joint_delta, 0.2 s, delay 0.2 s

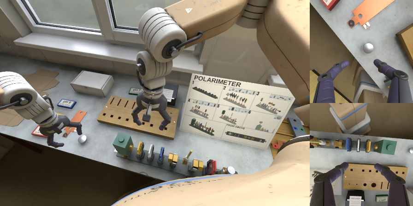R joints 109 15 -108 112 -64 17 132, 311 -100 226, -11 11 -99, 56 83 3, 64, tips 0 -40 146, 0 40 147. L joints 94 17 -124 76 -59 11 -98, 443 223 99, -1 1 -100, 35 -94 -1, 61, tips 0 39 146, 0 -39 146. Torso joints 587. Base. Head -22 52. Camera 89 -28 650, 57 -23 -79, -37 -93 0

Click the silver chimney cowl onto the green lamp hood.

R533674466652463460420500t500500500i500500500 L435423478339531532478501t500500500i500500500 B500500500 E500500
